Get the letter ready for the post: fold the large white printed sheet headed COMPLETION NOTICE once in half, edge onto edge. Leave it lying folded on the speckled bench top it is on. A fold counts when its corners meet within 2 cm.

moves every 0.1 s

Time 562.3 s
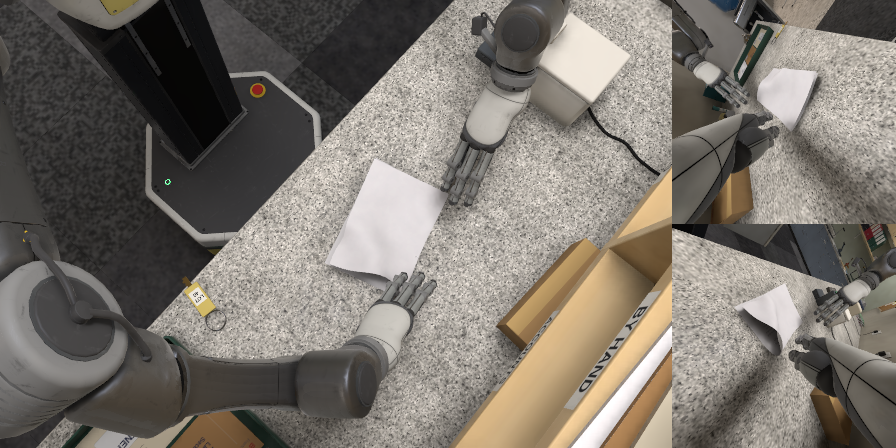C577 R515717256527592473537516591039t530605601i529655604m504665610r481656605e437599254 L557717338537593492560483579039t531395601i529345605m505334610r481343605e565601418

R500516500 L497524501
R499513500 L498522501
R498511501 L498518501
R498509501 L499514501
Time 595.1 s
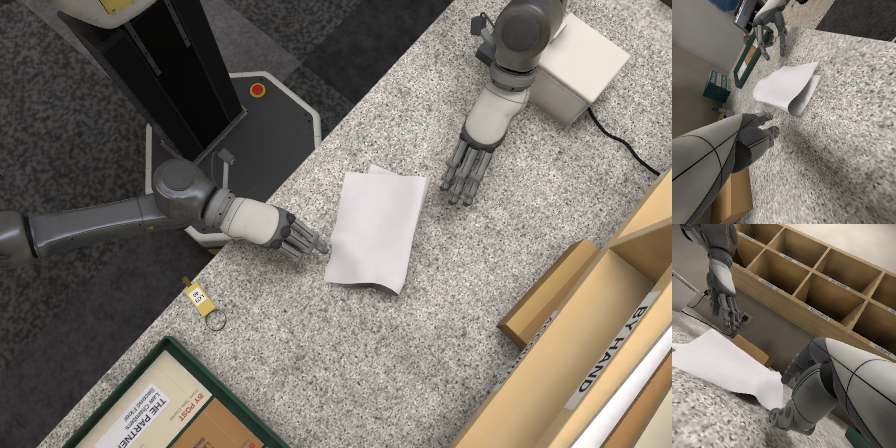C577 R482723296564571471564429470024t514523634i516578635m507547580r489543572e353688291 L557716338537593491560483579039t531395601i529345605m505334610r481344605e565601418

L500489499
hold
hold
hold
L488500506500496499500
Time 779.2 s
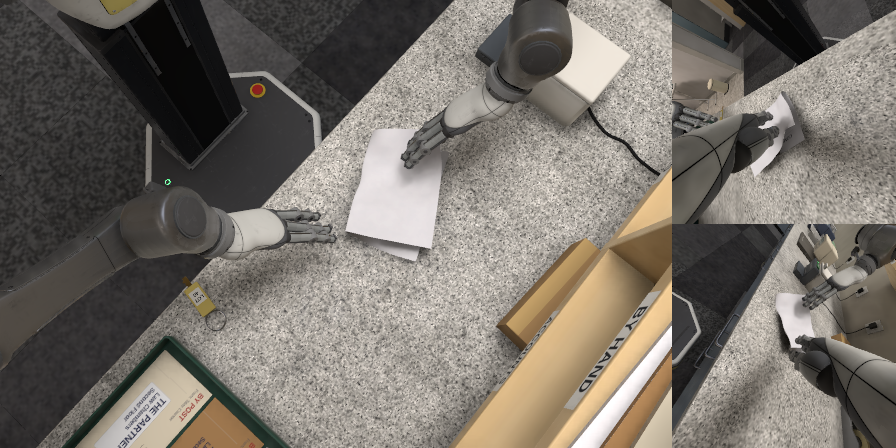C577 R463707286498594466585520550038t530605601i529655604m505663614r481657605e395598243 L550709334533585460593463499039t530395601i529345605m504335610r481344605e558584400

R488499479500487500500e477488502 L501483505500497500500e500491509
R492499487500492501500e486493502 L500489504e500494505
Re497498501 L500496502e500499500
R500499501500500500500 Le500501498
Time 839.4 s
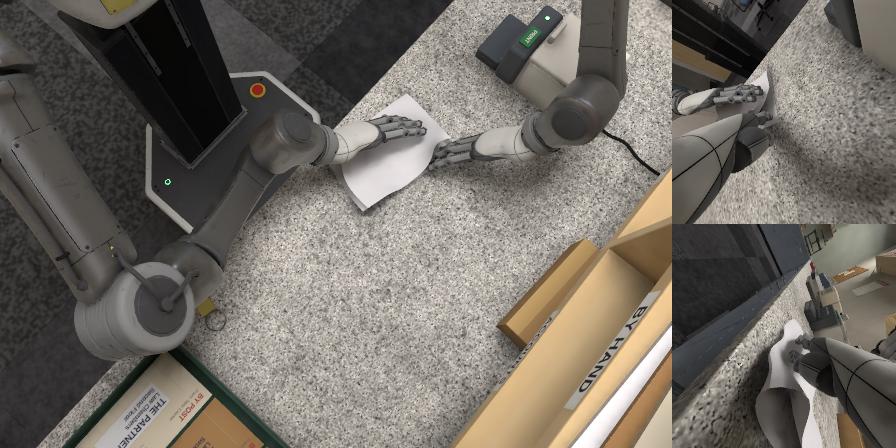C577 R509736334535587466573497569040t530604601i528654604m505666610r481656605e435654264 L562728327512590457586469459039t531395601i528345605m505335610r481344605e560618397

R497500503
R497500504 Li501500500
R496500504 Lm501502503
R496500504t500500501 Li501500499
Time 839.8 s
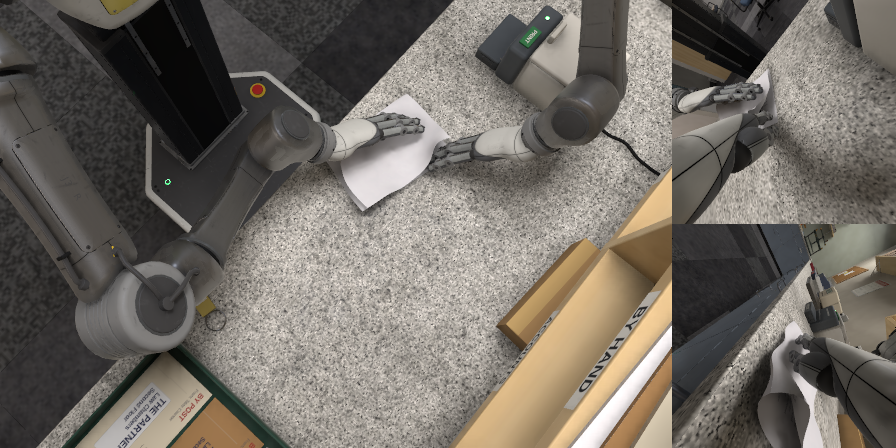C577 R508736335535587466573497569040t530604601i528654604m505666610r481656605e435655264 L562728327512590457586469459039t530395601i529345605m505334610r481344605e560618397

R496500504i501501500
R497500504 Lm501502503
R497500503t500499501
R496500503 Li500500501
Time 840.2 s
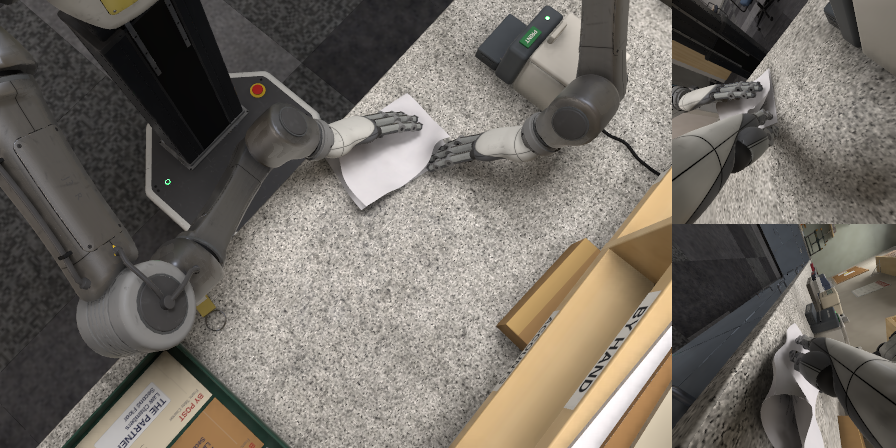C577 R507736337535587466573497569040t530605601i529656604m505666610r481656605e435656265 L562728327512590457586469459039t531395601i529345604m505334610r481344605e560618397

R496500503
Ri501499501
hold
R499500501 Li499500500m501503504
hold
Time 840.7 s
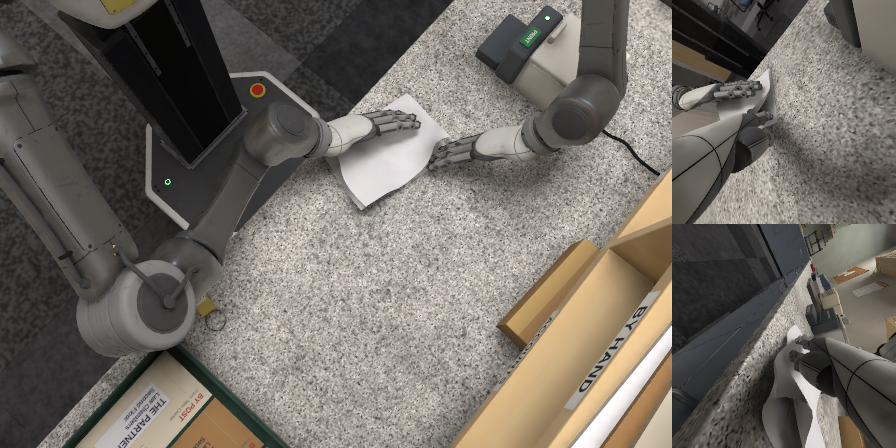C577 R506736337535587467573497569040t530604601i529655605m505666610r481656605e435656265 L562728327512590457586469459040t530395601i529345605m505334610r481344605e560618397

hold
Lm501501501
Lm501501500
R499499500
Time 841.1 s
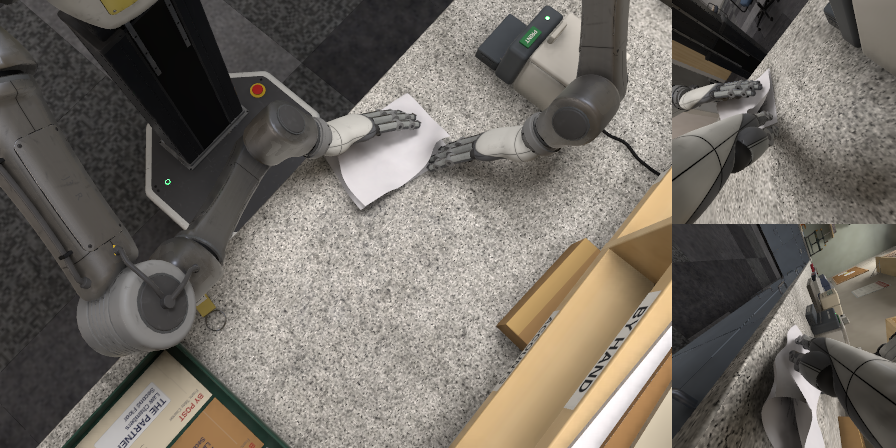C577 R506736337535587467573497569040t530604601i529655605m505666610r481656605e435656265 L562728327512590457586469459040t530395601i529345605m505334610r481344605e560618397

R499498500 Lm501503503
R499496500
R499493500i500499500 Lm501504504
R499492500i499500500 Li501501500
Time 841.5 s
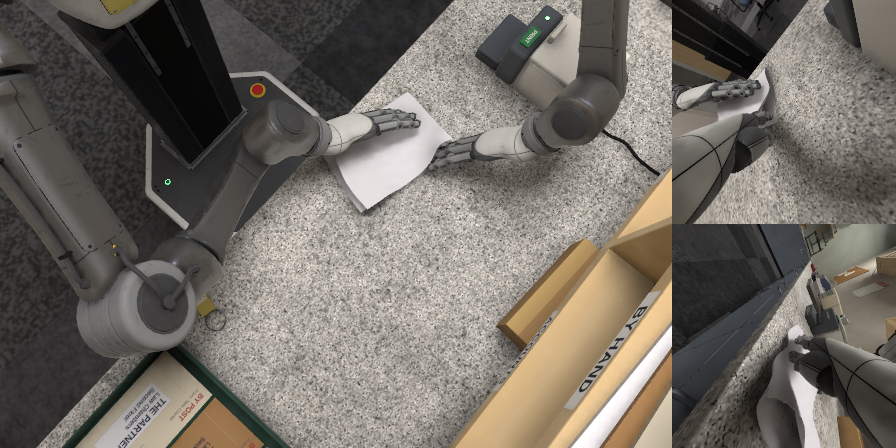C577 R506735337535587466572497569040t530604602i529654605m505666610r481656605e436655265 L562728327512590457586469459040t530395601i528345605m505334609r481344605e560618397

R499491500t500500499
R499490499
R498489499
R497487499e503488496 Li500499500
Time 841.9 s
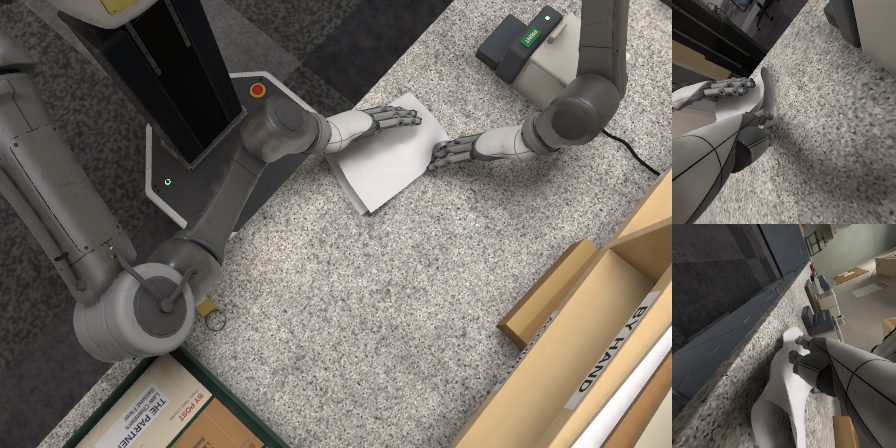C577 R506731337535587466572497569040t530604601i528655605m505666610r481656605e436653263 L562728327512590457586469459039t530395601i529346604m505335610r481344606e560618397

R496483497t500501500
R495480495 Lm501503504
R493478494
R492478493 Li500501500
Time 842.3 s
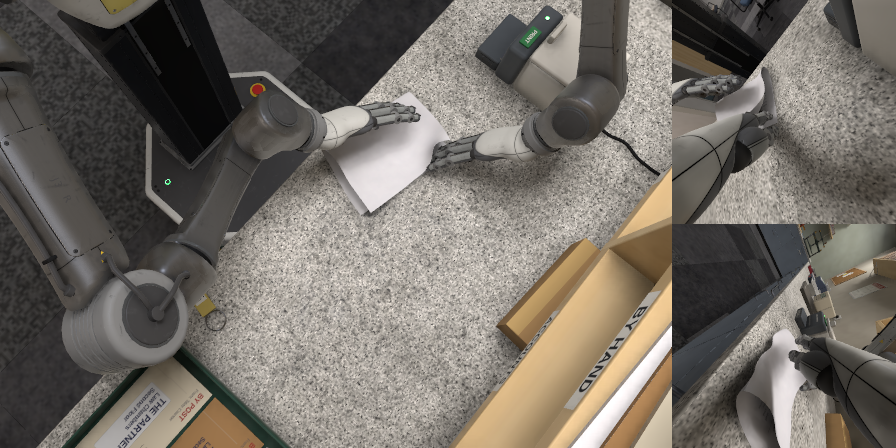C577 R504723335535587466572497569039t530605601i528655605m505666610r481656605e435646260 L562728327512590457586469459039t530395601i529345604m504335610r481344606e560618397

R491480492
R491485490e493483490 Lm502503503
R491489487
R493493480
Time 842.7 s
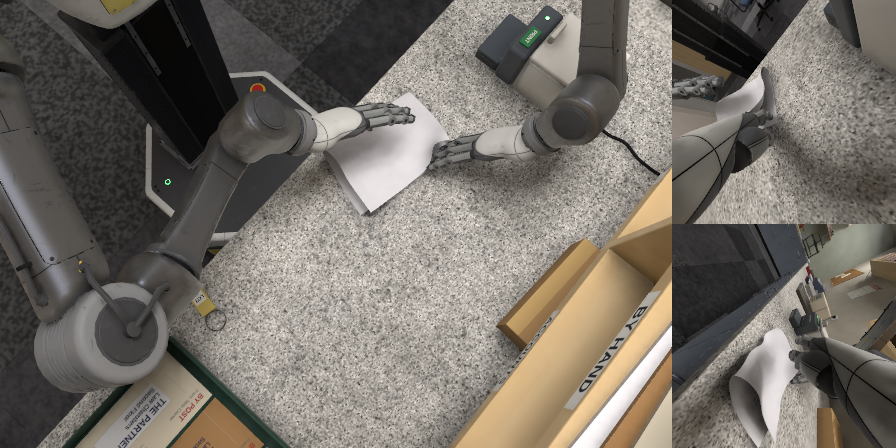C577 R500716331536587466572497569039t531605601i528655605m505666610r481656605e432640256 L562728327512590457586469459039t530395601i529346604m505335610r481344606e560618397

R494495474
R498496468
R501496466
R505497468e484482490 Lm501502503
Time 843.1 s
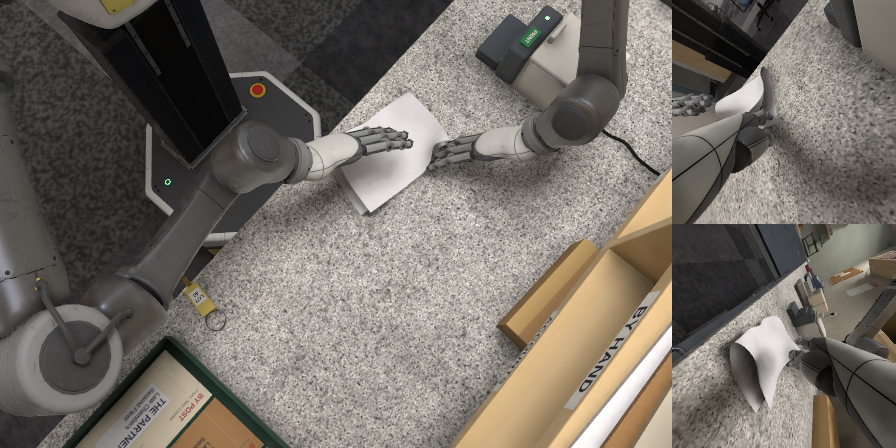C577 R500715320535587466572497569039t531605601i528655605m505666610r481656605e422634250 L562728327512590457586469459039t530395601i529346604m505335610r481344606e560618397

R508498472e491485494
R514501473e495489496
R518503473e499492498
R520505473e502496500
